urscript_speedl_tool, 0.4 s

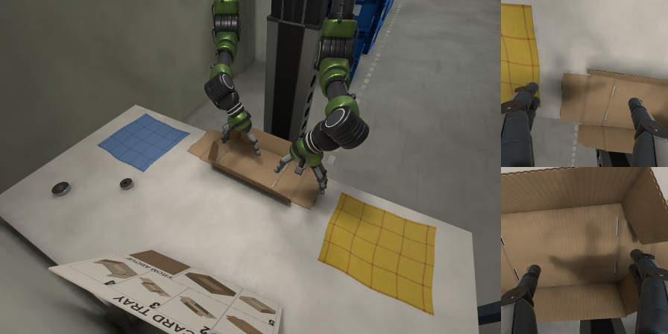R -46 614 645, 0 100 0, -86 0 52, 126, tips 0 -75 145, 12 74 146, -12 74 147. L 142 555 435, -1 100 0, -88 -1 48, 126, tips 0 75 145, 12 -74 147, -12 -74 147. Base. Camera 693, -1 76 66, 100 2 0

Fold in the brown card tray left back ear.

speedl(in_tool([0.001, -0.005, 0.089, 0.00, 0.00, 0.00]), a=5) # right
rq_move(1) # right
set_thumb([0.000, 0.000, 0.000]) # right
set_index([0.000, 0.000, 0.000]) # right
set_middle([0.000, 0.000, 0.000]) # right
speedl(in_tool([0.084, -0.067, 0.024, 0.00, 0.00, 0.00]), a=5) # left
rq_move(0) # left
set_thumb([0.000, 0.000, 0.000]) # left
set_index([0.000, 0.000, 0.000]) # left
set_middle([0.000, 0.000, 0.000]) # left
set_base([0.000, 0.000, 0.000])
